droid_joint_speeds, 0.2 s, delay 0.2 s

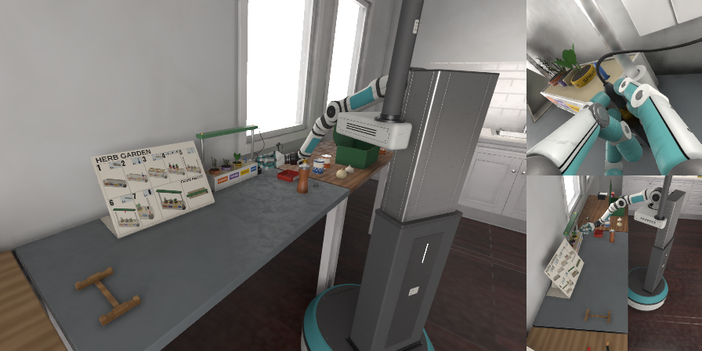R joints -7 106 39 -71 -73 -150, 727 311 85, 31 95 -7, 3 -8 -100, 32, tips 0 28 101, 14 -6 151, 14 18 147, -14 17 147, -9 -7 149. Torso joints 877. Base. Camera -679 843 547, 87 -35 -35, -36 -93 4

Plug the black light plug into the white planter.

[0.00, -0.05, 0.06, 0.01, 0.00, -0.02, 0.79, 0.000, 0.000, 0.000, 0.000, 0.000, 0.000, 0.000, 0.000, 0.000, 0.000, 0.000, 0.000, 0.000, 0.000, 0.000, 0.000, 0.000, 0.000, 0.00]
